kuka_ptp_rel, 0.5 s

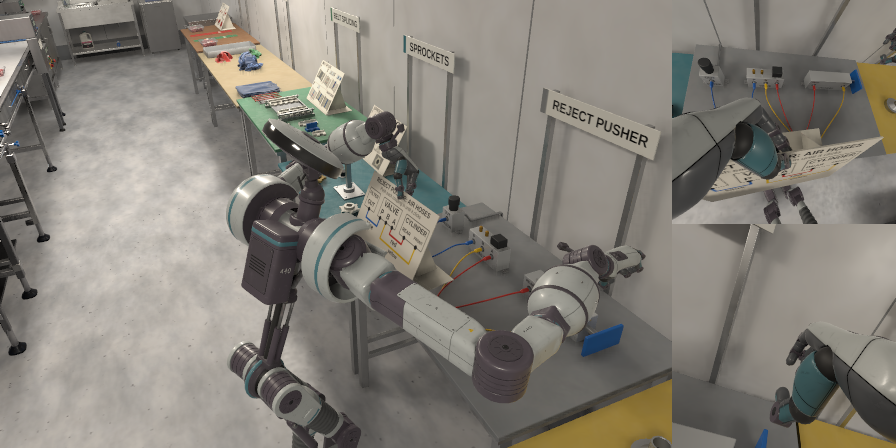R joints 139 98 -115 107 -135 38 -120, 685 -680 262, 49 -1 -87, 79 -42 44, 27, tips 24 25 133, 25 91 135, 8 54 93. L joints 96 37 -48 123 100 -96 90, 488 -16 374, -59 -43 -68, -80 21 56, 0, tips 19 -47 153, 29 -63 154, 5 -66 154. Torso joints 487. Base. Camera -732 -1092 1240, 55 66 -51, 74 -67 -6

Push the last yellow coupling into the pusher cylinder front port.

R: PTP_REL {A1 -0.05, A2 0.05, A3 -0.01, A4 0.05, A5 -0.07, A6 -0.01, A7 0.04}
R: GRIP(27.4)
L: PTP_REL {A1 3.76, A2 -16.08, A3 -7.95, A4 -7.63, A5 -6.64, A6 2.44, A7 5.16}
